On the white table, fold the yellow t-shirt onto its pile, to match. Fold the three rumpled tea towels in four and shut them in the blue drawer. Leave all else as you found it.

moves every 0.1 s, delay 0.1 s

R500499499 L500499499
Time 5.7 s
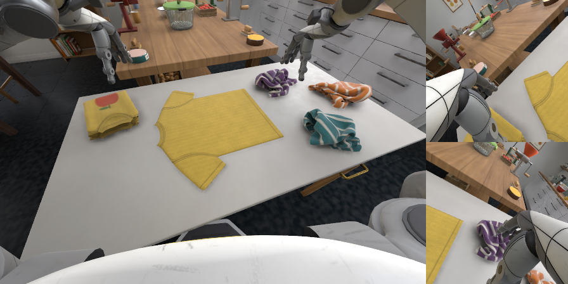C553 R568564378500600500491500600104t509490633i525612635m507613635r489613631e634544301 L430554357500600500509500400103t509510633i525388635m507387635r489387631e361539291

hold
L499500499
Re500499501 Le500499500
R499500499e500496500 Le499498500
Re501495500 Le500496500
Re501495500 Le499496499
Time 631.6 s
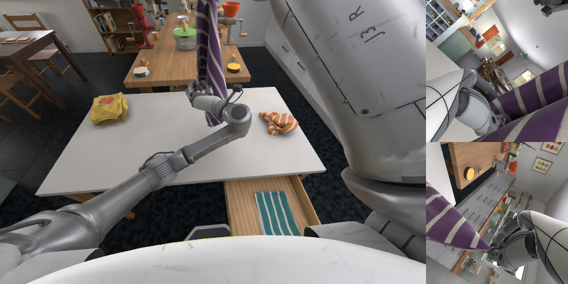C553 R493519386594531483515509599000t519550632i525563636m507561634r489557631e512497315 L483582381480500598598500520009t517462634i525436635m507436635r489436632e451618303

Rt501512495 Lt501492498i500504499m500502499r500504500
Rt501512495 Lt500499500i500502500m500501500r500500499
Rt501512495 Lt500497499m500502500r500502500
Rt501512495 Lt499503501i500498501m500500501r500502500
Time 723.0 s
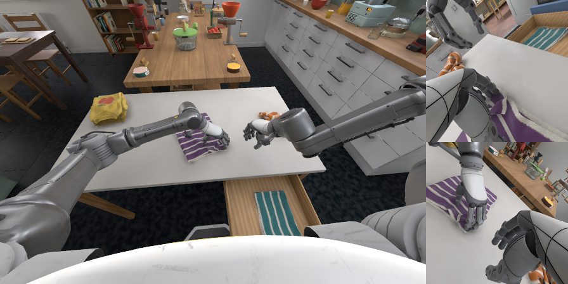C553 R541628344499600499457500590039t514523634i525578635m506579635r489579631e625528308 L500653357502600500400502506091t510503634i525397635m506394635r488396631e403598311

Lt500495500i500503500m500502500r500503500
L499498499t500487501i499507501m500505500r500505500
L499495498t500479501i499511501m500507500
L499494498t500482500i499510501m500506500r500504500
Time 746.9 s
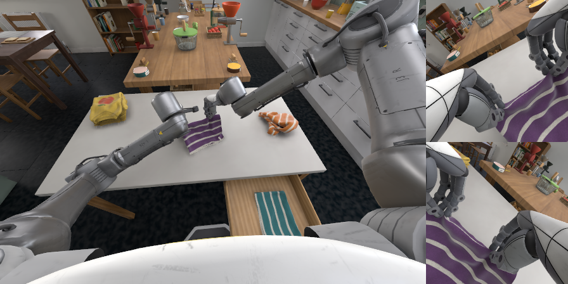C553 R494624383492600497450499587000t518547632i524562635m507561634r489557631e581525335 L462624370508600504527501404000t518452631i525438635m507440634r489443632e400613298

R501478497500501500500t501514494e495478495 L501478498500501500500t501488495
R501477496t501514494 L501478497500502500500t501488495i498512496
R501478495500502499500t501514494 L500477497t501488495
R502480495t501514494 L501479497500501500500t501488495
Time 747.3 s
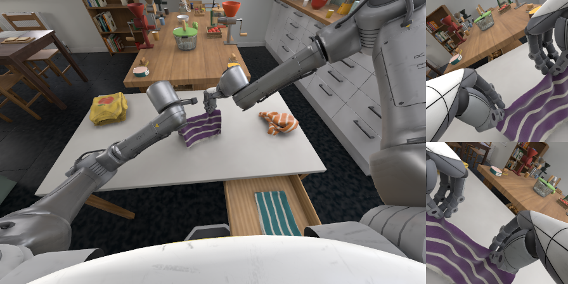C553 R495615382491600497451498587000t518547632i524562635m507561634r489557631e581516332 L463615369509600504525501403000t518452632i525438635m507440634r489443632e400609301

R501482495500501500500t501514494 L501482497t501487495m500503499e500489508
R501486496t501514494 L501486497500501501500t501487495e499491507
R501490496t501514494 L500490498t501487495r500501500
Rt501514494 Lt501487495m499504499
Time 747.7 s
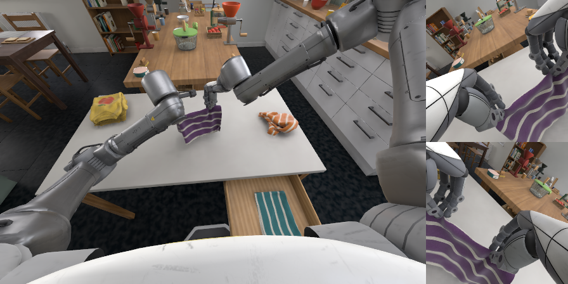C553 R495608381492600497453499588000t518547632i524562635m507561634r489557631e582511330 L463609368508600504524502403000t518452632i525438635m507440634r489443632e400606304

Rt501514494 Lt501487494
Rt501514494 Lt501486494i498513495
Rt501514494 Lt501486494
Rt501514494 Lt501486494
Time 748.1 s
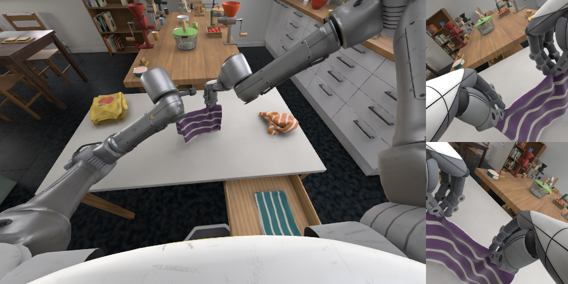C553 R495608380492600497453499588000t518547632i524562635m507561634r489557631e582511330 L463608368508600504524502403000t518452632i525438635m506441634r489443632e401606304

Rt501514494 Lt501486494r500501500
Rt501514494 Lt501486494
Rt501514494 Lt501486494
Rt501514494 Lt501486494
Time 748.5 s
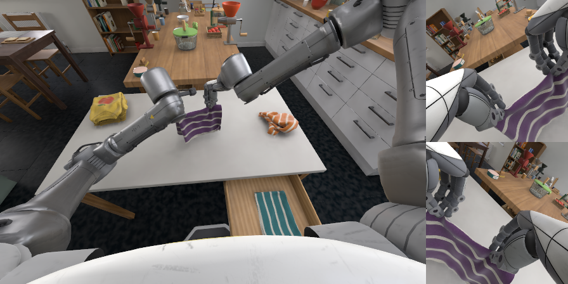C553 R495608380492600497453499588000t518547632i524562635m507561634r489557631e582511330 L463608368508600504524502403000t518452632i526439635m506441634r489444632e401606304

Rt501514494 Lt501486494
Rt501514494 Lt501486494
Rt501514494 Lt501486494
Rt501514494 Lt501486494
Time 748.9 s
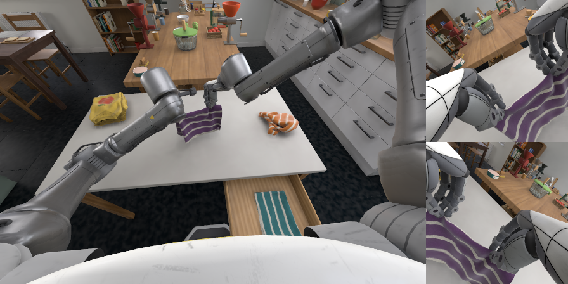C553 R495608380492600497453499588000t518547632i524562635m507561634r489557631e582511330 L463608368508600504524502403000t518452632i526439635m506441634r489444632e401606304

Rt501514494 Lt501486494
Rt501514494 Lt501486494
Rt501514494 Lt501486494
Rt501514494 Lt501486494
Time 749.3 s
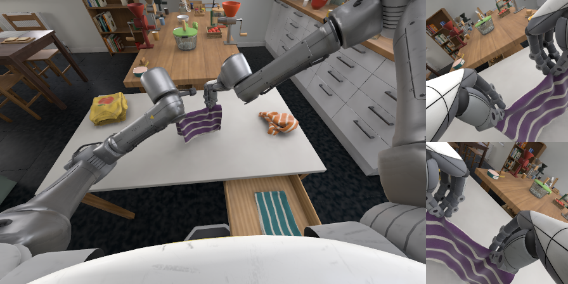C553 R495608380492600497453499588000t518547632i524562635m507561634r489557631e582511330 L463608368508600504524502403000t518452632i526439635m506441634r489444632e401606304

Rt501514494 Lt501486494
Rt501514494 Lt501486494
Rt501514494 Lt501486494
R500499498500501500500t501514494 L500499498500501500500t501486494
R502498494500502500500t501514494 L502498495500502500500t501486494e496497500
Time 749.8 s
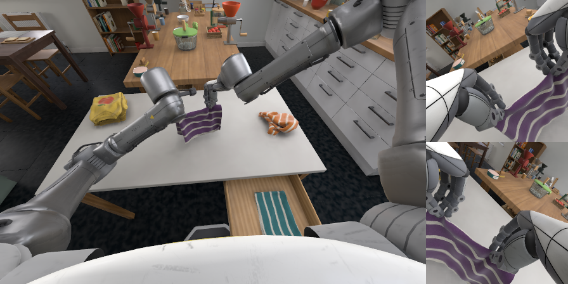C553 R495608380492600497453499588000t518547632i524562635m507561634r489557631e582511330 L463608368508600503524502403000t518452632i526439635m506441634r489444632e400606304

R504498489500503500500t501514494 L503498492500503499500t501486494e492493500
R505498483500504500500t501514494 L504497489500504500500t501486494e487489501
R506498480500505500500t501514494 L505498486500505500500t501486494e484486501
R507498479500505500500t501514494 L505498485500505500500t501486494e484484501
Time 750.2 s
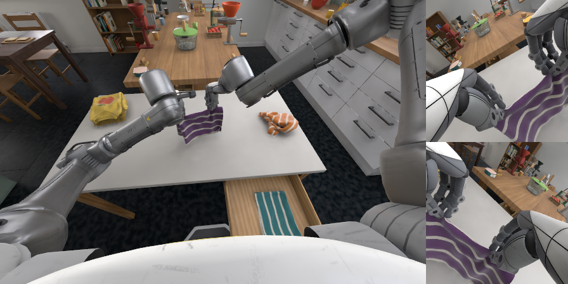C553 R497607375491600498458499591000t518547632i524562635m507561634r489557631e584511329 L464608365508600503519502402000t518452632i526439635m506441634r489444632e397603304

R507498478500506499500t501514494 L506497485499506500500t501486494e484483502
R507498478500506499500t501514494 L506497485499506499500t501486494e486484501
R507498479500505500500t501514494 L505498485500506499500t501486494e490491499
R507498479499505500500t501514494 L505497485500506500500t501486494
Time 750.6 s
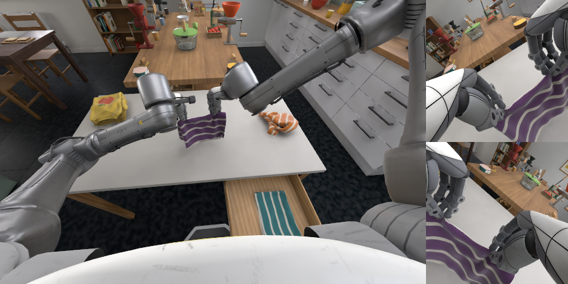C553 R500607367492600499466498594000t518547632i524562635m507561634r489557631e587510328 L467607359509600502511501401000t518452632i526439635m506441634r489444632e391597305

R507498478499506500500t501514494 L505497485499505500500t501486494
R507497479500506499500t501514494 L506497486499505500500t501486494
R507498479500505499500t501514494e500496498 L506498486500506500500t501486494
R506498481499505500500t501514494e499495498 L505498486500506500500t501486494
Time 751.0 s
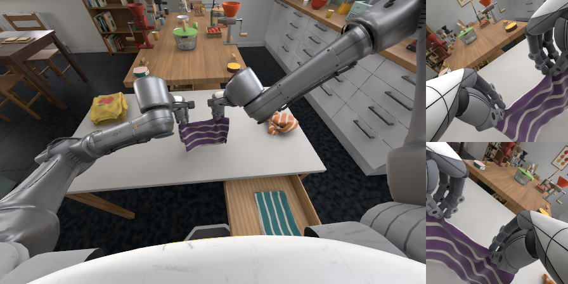C553 R503606357491600499474498597000t518547632i524562635m507561634r489557631e590509326 L469606352509600501501501400000t518452632i526439635m506441634r489444632e389596304

R505499483499505500500t501514494 L504498488500504500500t501486494
R504499487500503499500t501514494 L504498491500503500500t501486494
R503499490500502499500t501514494 L503499493499503500500t501486494
Rt501514494 Lt501486494
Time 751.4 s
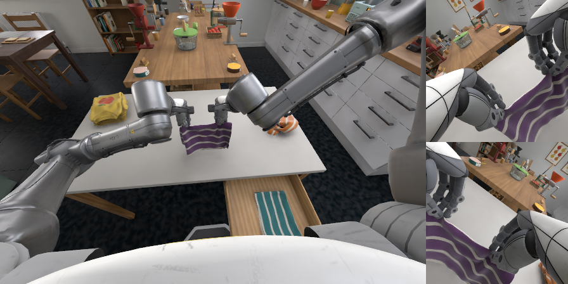C553 R505606352492600499480499598000t518547632i524562635m507561634r489557631e590508326 L471606349509600501496501400000t518452632i526439635m506441634r489444632e389597304

Rt501514494 Lt501486494
Rt501514494 Lt501486494
Rt501514494 Lt501486494
Rt501514494 Lt501486494
